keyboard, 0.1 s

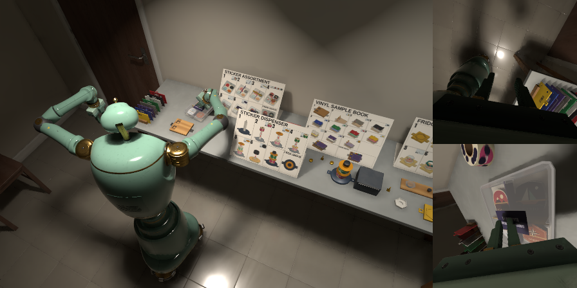R -221 1399 1461, -50 77 39, 63 64 -45, 11. L -801 1263 1248, -1 100 1, 35 -1 94, 44. Base. Camera 1455, -6 78 62, 100 7 0

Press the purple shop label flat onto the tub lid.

R> d4 r3 s3 k1 l1
